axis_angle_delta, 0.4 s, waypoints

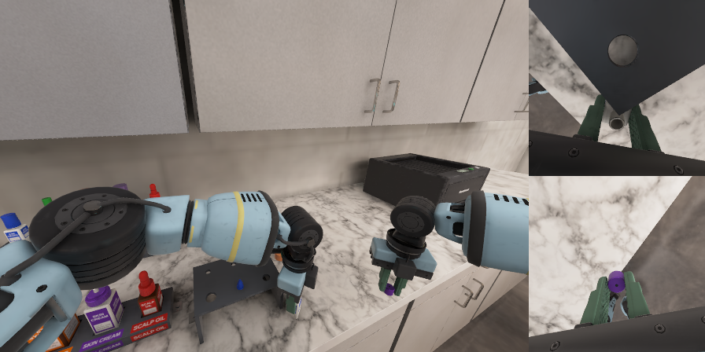R 519 -314 58, 0 0 -100, -37 -93 0, 21. L 498 -71 43, 1 0 -100, 89 -45 1, 31. Base. Camera 199 0 472, 94 0 -34, 0 -100 0

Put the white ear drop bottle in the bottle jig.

right rotation: -0.99 0.11 -0.02 0.6; gripper: 0.0
left position: 0.0 0.0 2.0; rotation: 0.32 0.33 0.89 0.9; gripper: 2.7
base: 0.0 0.0 0.0
